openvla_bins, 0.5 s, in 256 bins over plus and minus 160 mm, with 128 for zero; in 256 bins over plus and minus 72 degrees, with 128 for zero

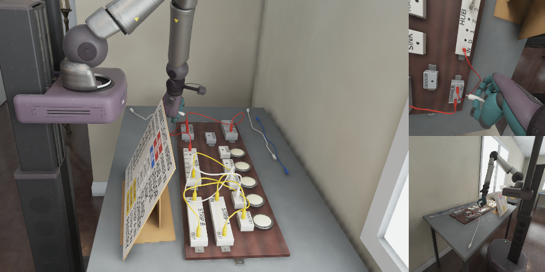R -100 -91 1397, 13 14 98, -43 90 -7, 1, tips 18 35 106, 19 56 108, 6 45 62, -10 43 56, -22 42 51. Base. Camera 1510, 6 -89 -46

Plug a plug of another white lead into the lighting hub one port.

164 136 97 122 77 126 0 128 128 128 128 128 128 128 128 128 128 128 128 128 128 128 128 128 128
